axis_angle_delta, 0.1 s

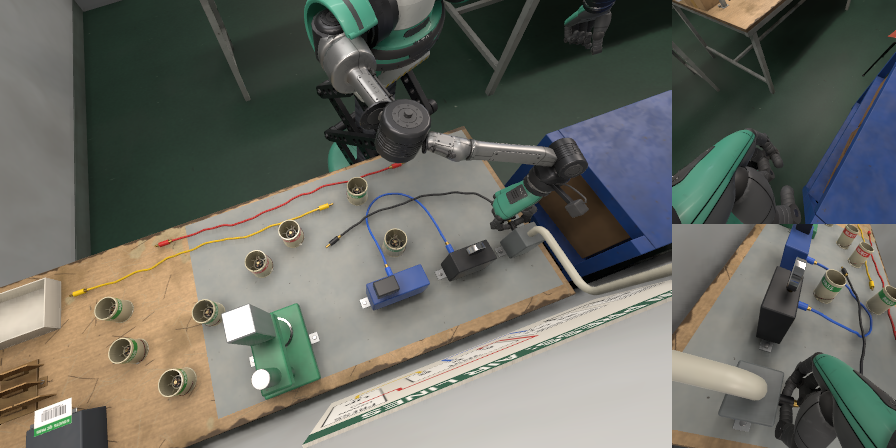R 614 -127 839, 35 16 -92, -51 -79 -34, 0, tips 14 36 105, 18 57 108, 6 45 63, -10 44 56, -22 42 51. L 431 307 983, 50 -8 -86, 59 -70 41, 13, tips 17 -27 106, 17 -67 107, 7 -43 74, -10 -41 66, -22 -39 59. Base. Camera 607 -615 1609, -35 19 -92, 63 77 -8

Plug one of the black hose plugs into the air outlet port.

right position: 0.8 -0.4 -0.1; rotation: -0.95 0.30 -0.05 7.4; gripper: 0.0; thumb: 0.9 2.4 -1.6; index: 0.6 -2.3 -1.8; middle: 0.0 0.0 0.0; ring: 0.0 0.0 0.0; little: 0.0 0.0 0.0
left position: 0.3 0.1 -0.2; rotation: -0.35 0.94 -0.06 0.2; gripper: 1.3; thumb: 0.0 0.0 0.0; index: 0.0 0.0 0.1; middle: 0.0 -0.1 -0.1; ring: 0.0 0.0 0.0; little: 0.0 0.0 0.0
base: 0.0 0.0 -0.1
